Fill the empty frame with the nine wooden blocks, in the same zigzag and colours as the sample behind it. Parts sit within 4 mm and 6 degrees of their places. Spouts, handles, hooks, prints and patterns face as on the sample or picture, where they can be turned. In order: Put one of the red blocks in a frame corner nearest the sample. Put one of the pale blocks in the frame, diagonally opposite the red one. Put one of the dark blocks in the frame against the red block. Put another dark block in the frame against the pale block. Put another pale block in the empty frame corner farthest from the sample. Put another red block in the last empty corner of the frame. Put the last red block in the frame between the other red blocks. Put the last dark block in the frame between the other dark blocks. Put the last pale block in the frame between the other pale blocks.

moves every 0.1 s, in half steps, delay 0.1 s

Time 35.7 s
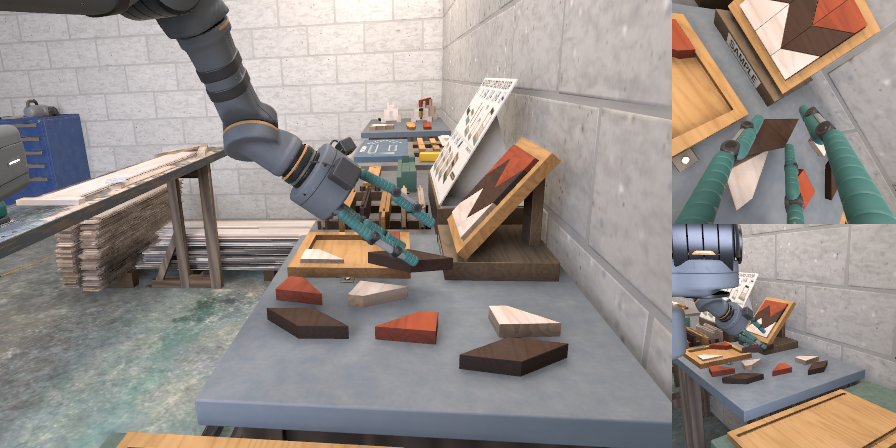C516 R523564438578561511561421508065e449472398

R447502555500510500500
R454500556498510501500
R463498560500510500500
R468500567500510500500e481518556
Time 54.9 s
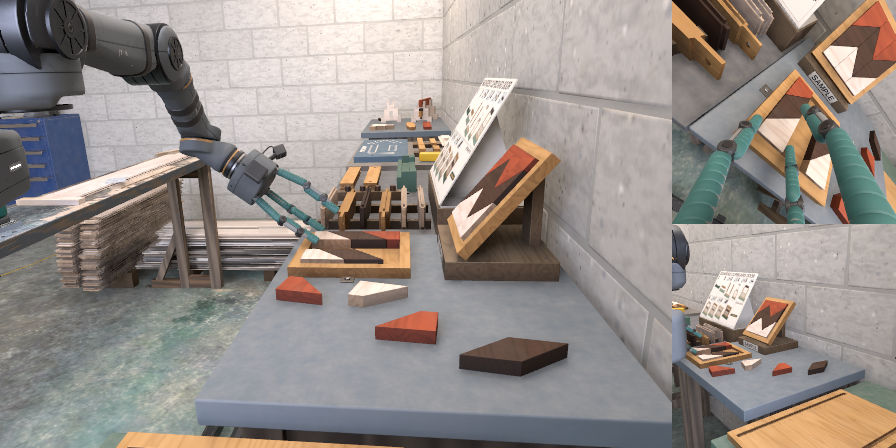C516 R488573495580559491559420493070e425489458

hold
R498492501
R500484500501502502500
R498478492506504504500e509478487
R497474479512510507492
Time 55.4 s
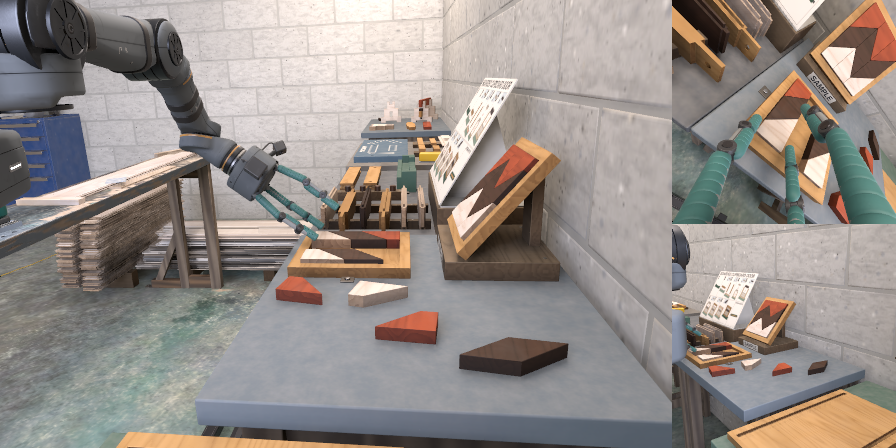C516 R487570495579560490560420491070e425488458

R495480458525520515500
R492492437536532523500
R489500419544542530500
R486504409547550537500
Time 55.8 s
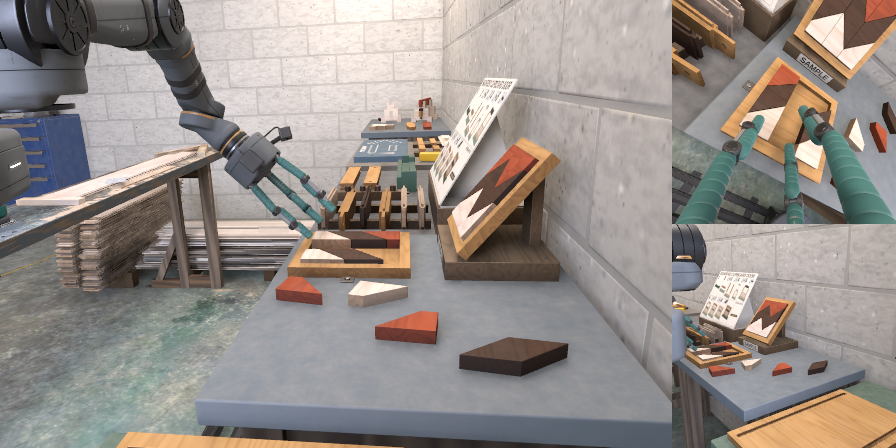C516 R486567484569572491565433464062e430477449

R486504402546558540500
R484502403542562540500e552442401
R484504403535566541500e552450401
R484504403531566541500
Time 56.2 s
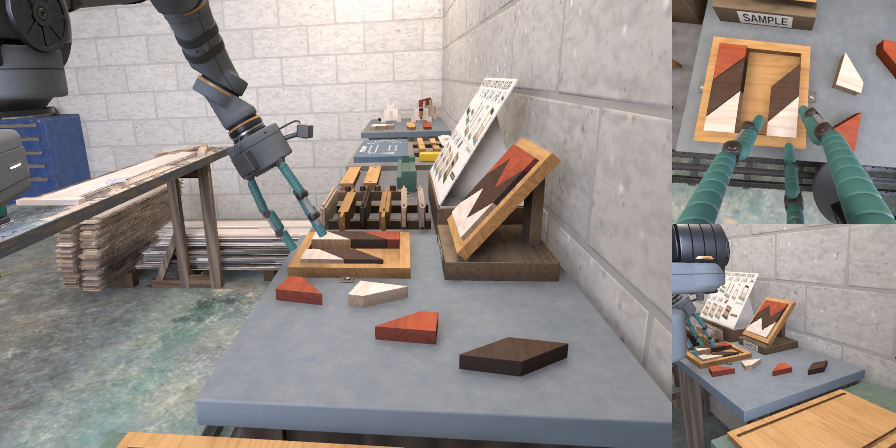C516 R482568463543590495553470421062e440462428

R484506408525566541500
R486510411519564540500
R487518424513556536500
R491522440508546530500
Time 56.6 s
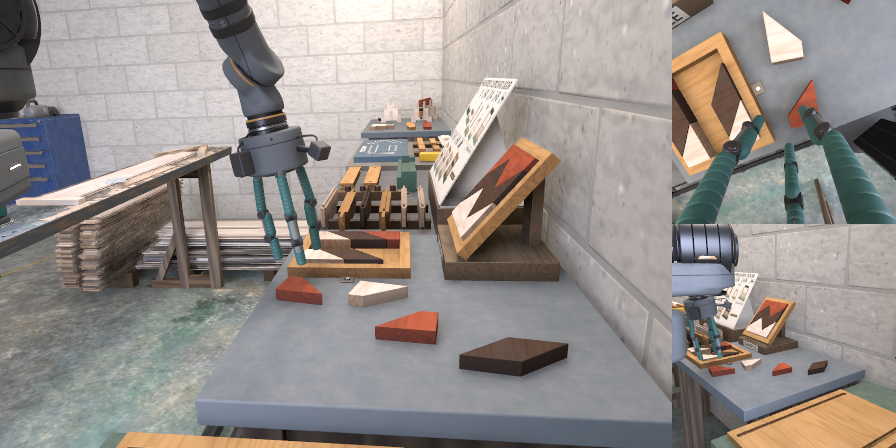C516 R479569443514599498513496401062e451454410

R494518461503530521500
R496512478501516511500
R497506490
hold
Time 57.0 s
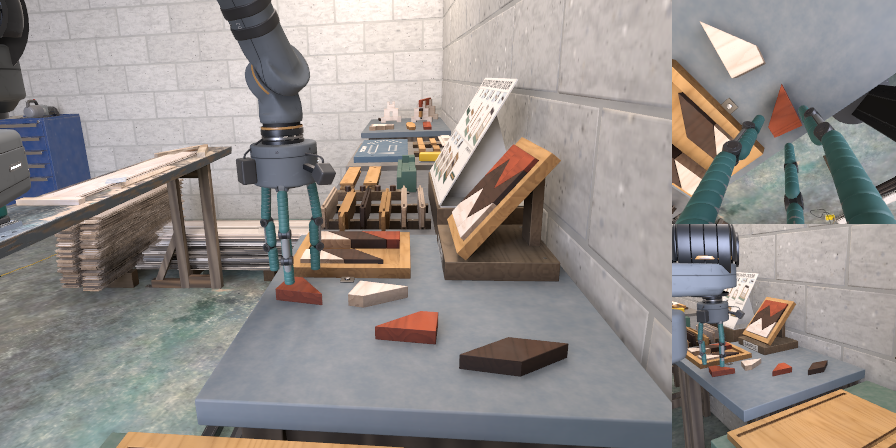C516 R478573436501600499494500400062e457454403

hold
hold
R500508500
R500514500501502502500
R500518500
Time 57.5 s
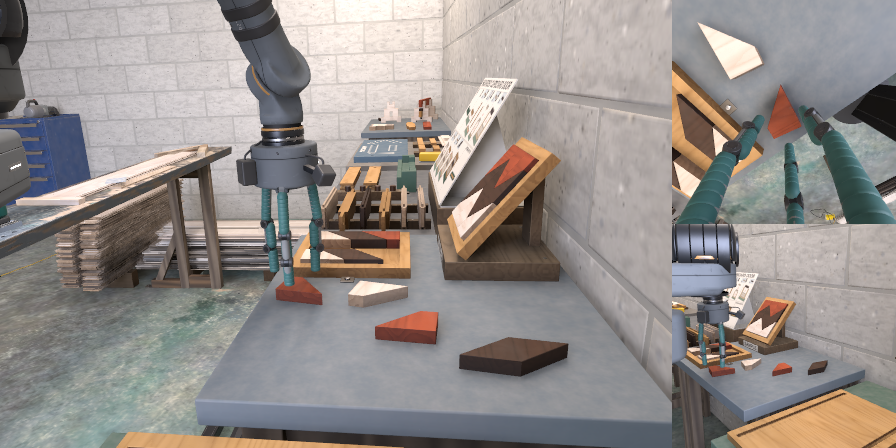C516 R478574436501600499494499400062e458455403

R502522499500500500480
R500518500
R498508501
R498504501
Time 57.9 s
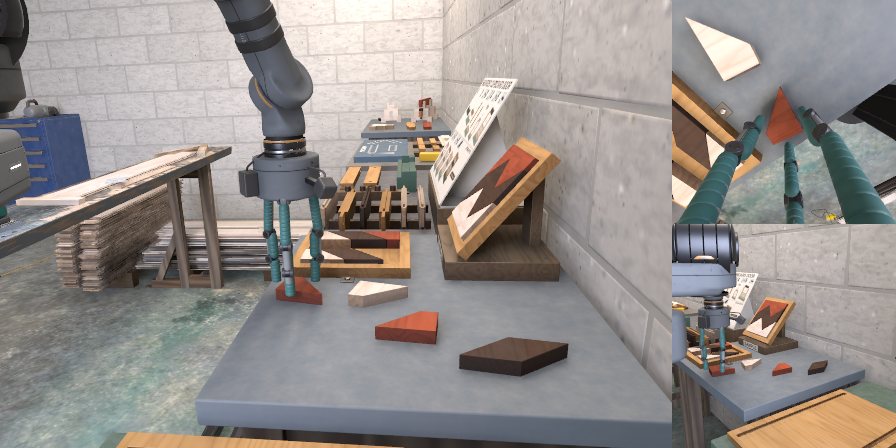C516 R478578435500600499493499400055e459458404

R500502500
hold
hold
R500494500
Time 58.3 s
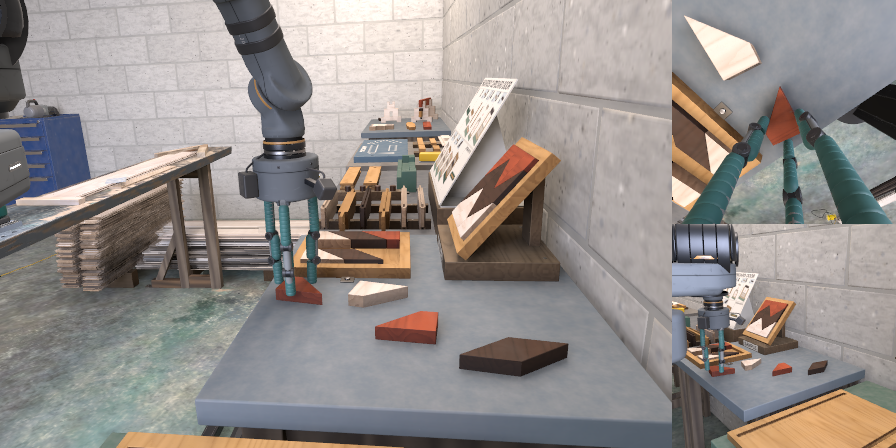C516 R478578436500600500493500400047e459458405

R500484500
R501468502500504500500
R504458503500510500500
R512458507500524500500
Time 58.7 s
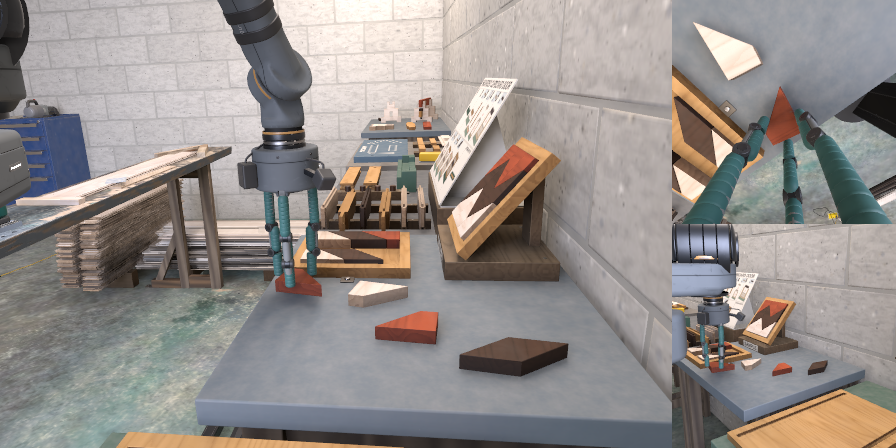C516 R478573436500600500491500400047e458455403

R520468514500540500500
R530482521500560500500e510506502
R535494525498574501500
R538500528500580500500
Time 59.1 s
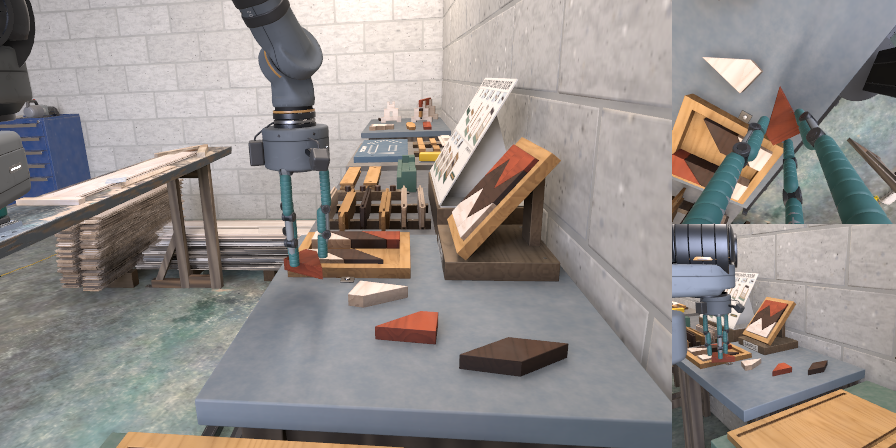C516 R483567439500600499456499410047e459453403

R541500529502580499500
R540500527502582499500
R540500527500584500500
R538502528499582498500
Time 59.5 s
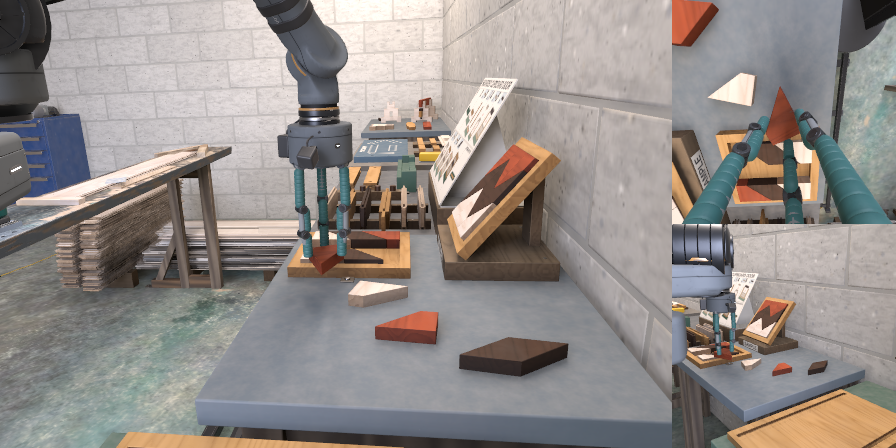C516 R492567446499600500412499453047e464457407

R539500530499582498500
R538500528501582497500
R540500527502584499500e520532514
R541500529502584499500
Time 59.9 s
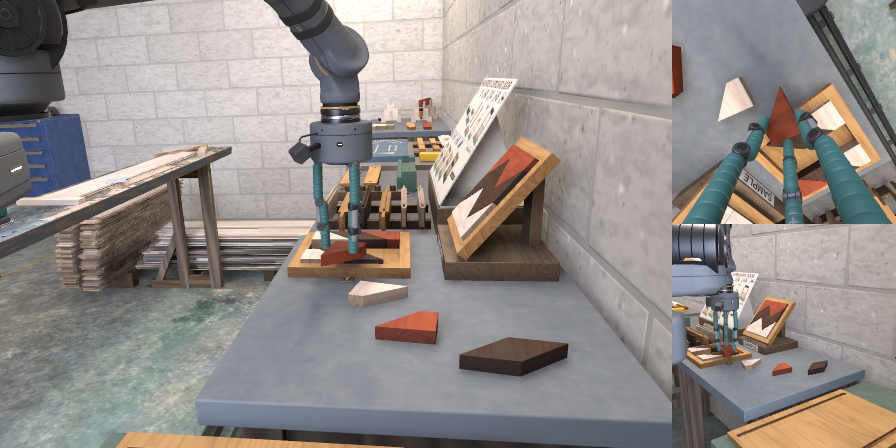C516 R500567452499600500401499514047e468463412

R540500527501582497500
R538502528499582498500
R539500530500582500500
R538500528501578497500
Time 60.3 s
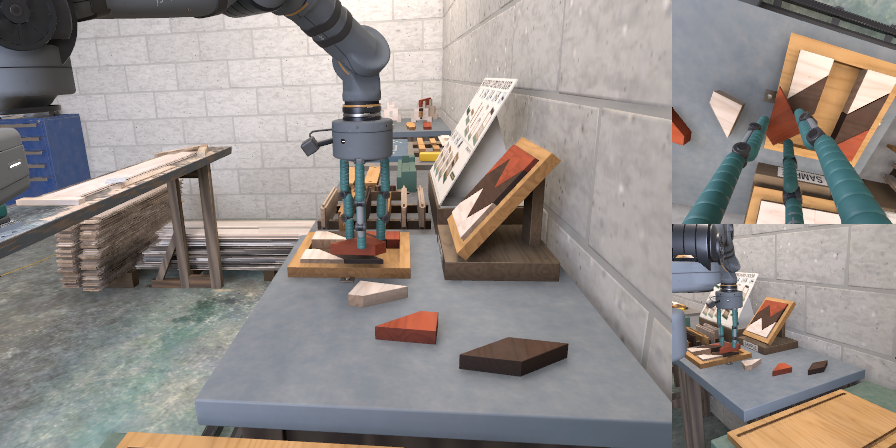C516 R509567458499600500429499570047e473470417

R536502524501574497500
R530506521500564500500
R524508517500552500500
R518508514499534498500
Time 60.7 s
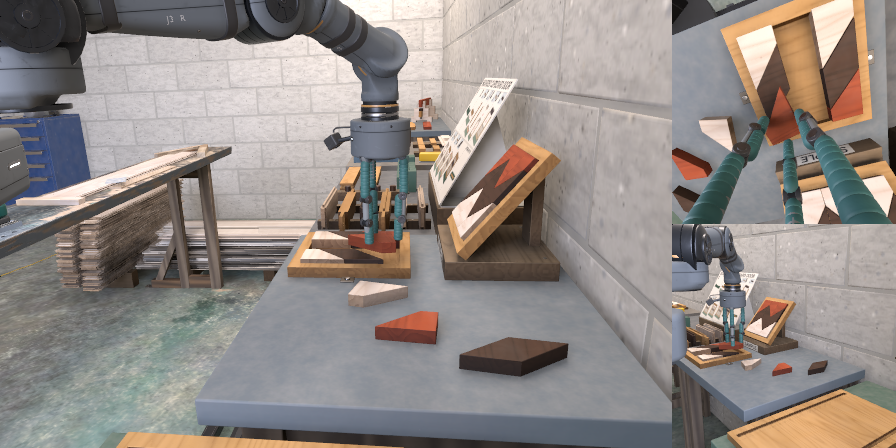C516 R516568463499600500474500597047e476478423

R510506506499518498500
hold
R502500499502502499500
R500500500
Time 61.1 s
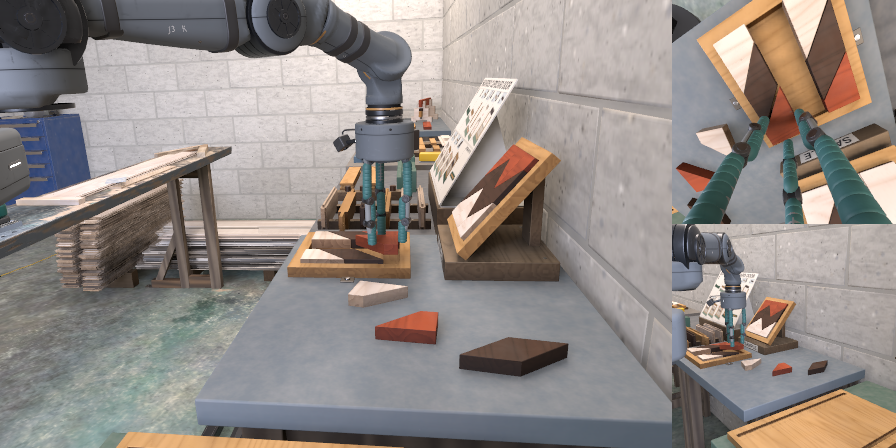C516 R518569465500600500487500599047e476482425

hold
hold
R498504501
R497510499497500499500
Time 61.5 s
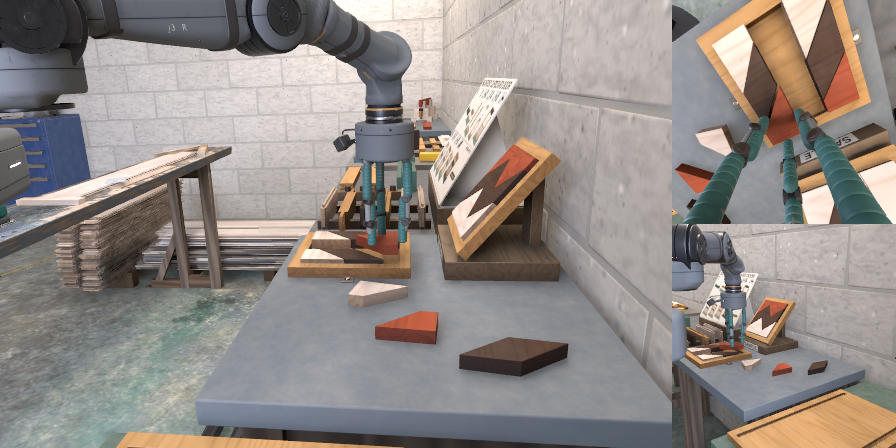C516 R518569465500600501487499599047e476481425

R499514498
R500516500
R500518500
R501516497
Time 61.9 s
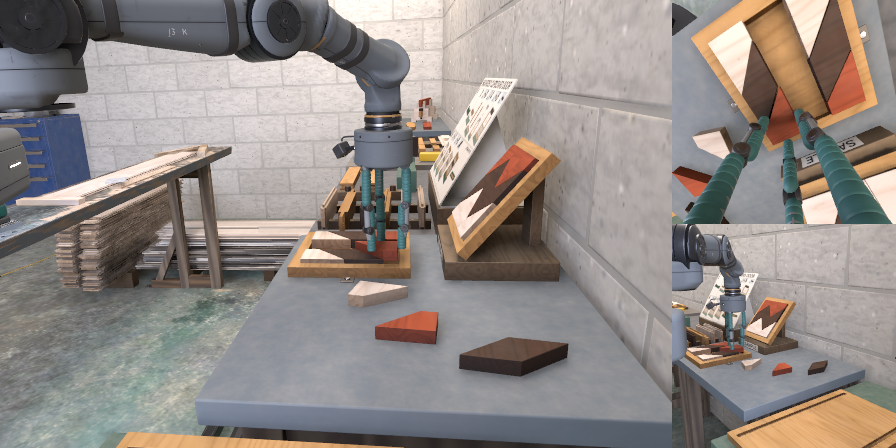C516 R517573464500600499487501599047e476483425

R502510495
R504504494
R502502495
R500502496500500500510
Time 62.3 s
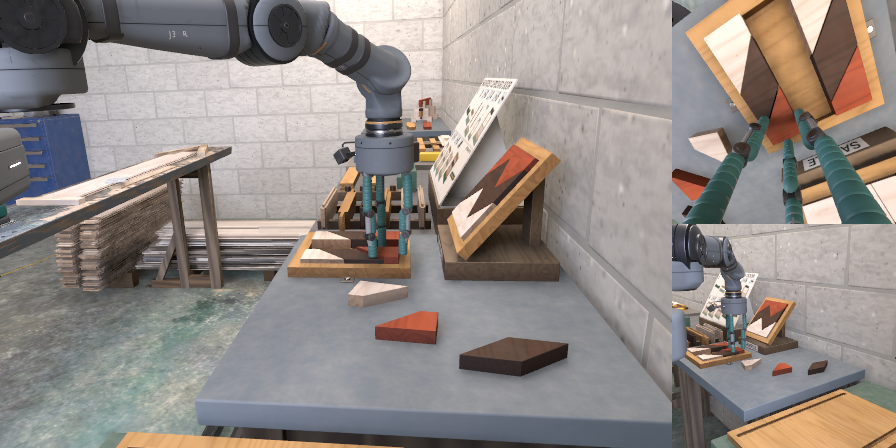C516 R518575463500600499487501599047e476485425

R501502497500500500506
hold
hold
hold
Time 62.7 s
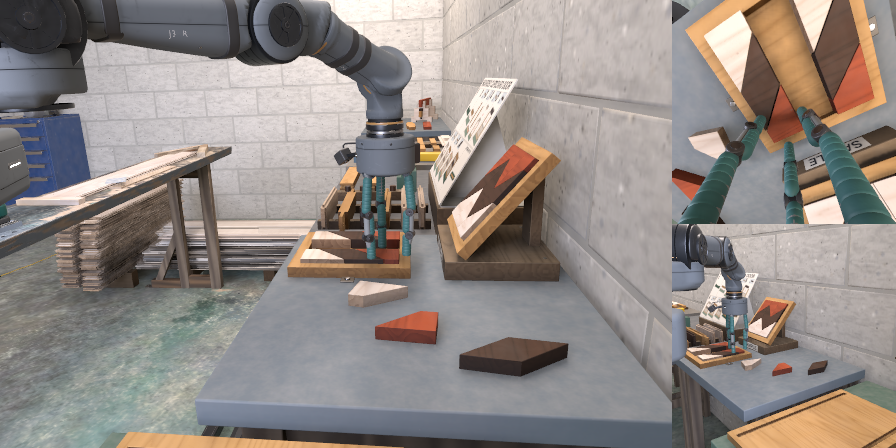C516 R518575463500600500487500599057e477485424

hold
hold
hold
hold
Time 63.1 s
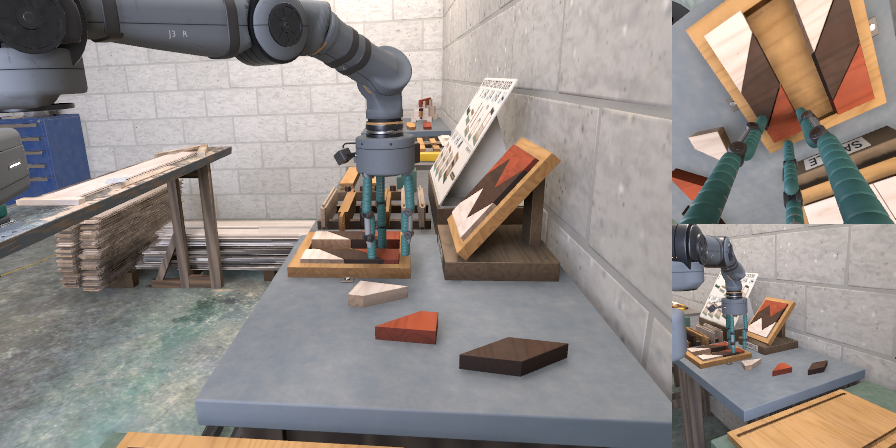C516 R518575463500600499487501599053e477485424

hold
R500494500
R499484498500496500500
R502470490501482497500
R502464481499464494527e497458475
R506470471496444491500
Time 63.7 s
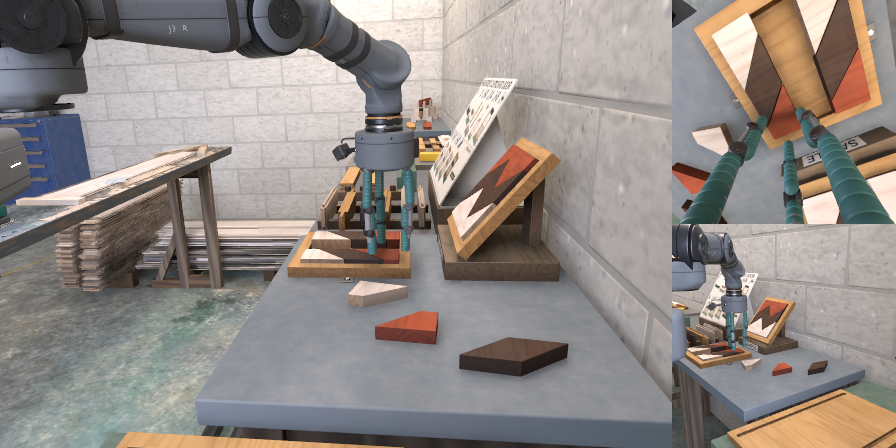C516 R518572462501600500481501598053e477481423

R505480464492428488500
R506490462489418487500
R504498458486416489500
R507500454483416488500
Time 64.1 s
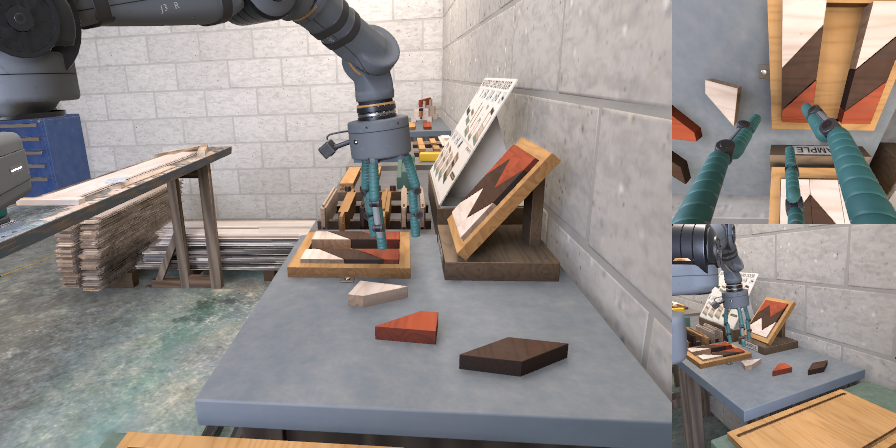C516 R519567455511599498435509575077e474471416

R508500456481416489500
R506498457480416490500
R506498457477416489500
R506500457473418491500e487484478
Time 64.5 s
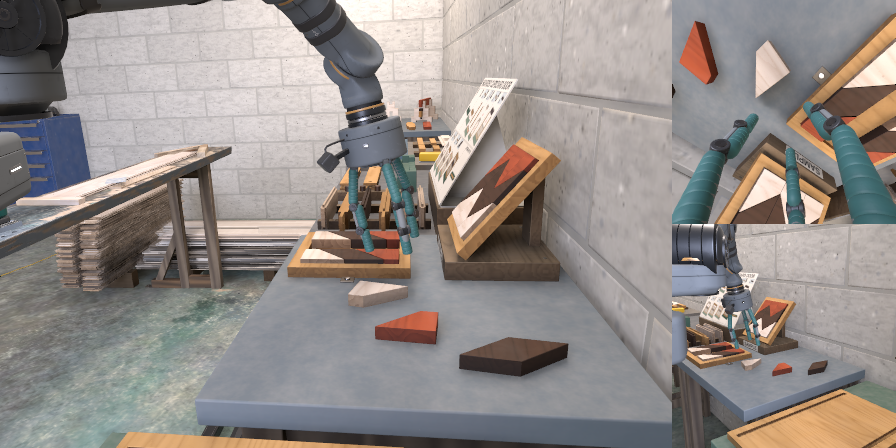C516 R521567445522597495405523519080e471465411

R506500457471420492500e487486478
R506500457469420491500e488486484
R506500457465420493500e489486486
R505498460463422493500
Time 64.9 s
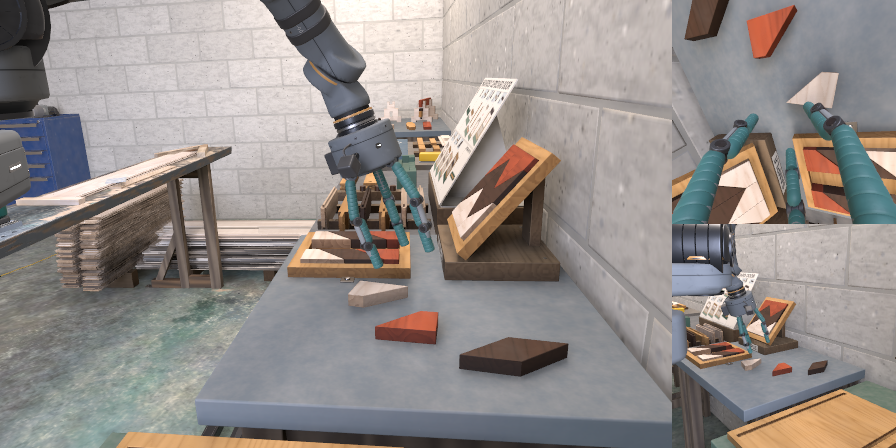C516 R522567435534594492416527454080e468461405

R505500455462422494500
R505498455459422493500
R506498457457426494500
R506500457454426493500
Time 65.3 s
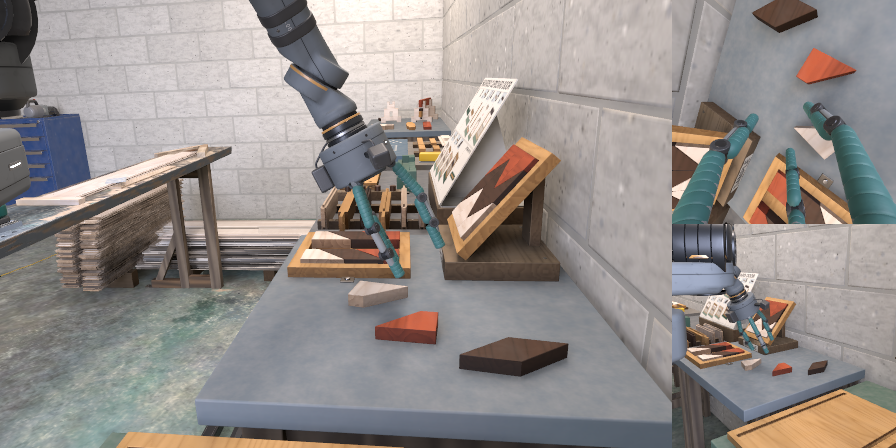C516 R523566426545589490460510409080e466457402

R507500459453428494500
R506498457451430495500
R506498457447430497500
R506498457445432498500
